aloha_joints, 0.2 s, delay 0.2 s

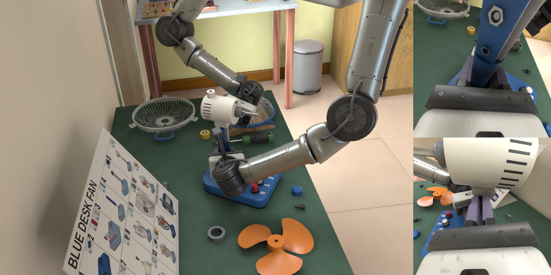R joints 35 28 -120 103 -73 -82 -82, 299 -39 182, 89 45 -1, 43 -85 30, 7. L joints 24 14 -64 60 -66 72 -114, 321 -30 93, -52 -82 -26, -85 53 0, 34. Torso joints 568. Base. Camera 898 770 812, -45 -70 -55, -80 59 -9
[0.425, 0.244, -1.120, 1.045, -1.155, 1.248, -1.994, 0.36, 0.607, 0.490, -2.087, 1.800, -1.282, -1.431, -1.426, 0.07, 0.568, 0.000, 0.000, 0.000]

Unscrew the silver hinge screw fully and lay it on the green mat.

[0.425, 0.248, -1.120, 1.053, -1.156, 1.247, -1.995, 0.00, 0.671, 0.454, -2.177, 1.800, -1.241, -1.506, -2.337, 0.00, 0.568, 0.000, 0.000, 0.000]
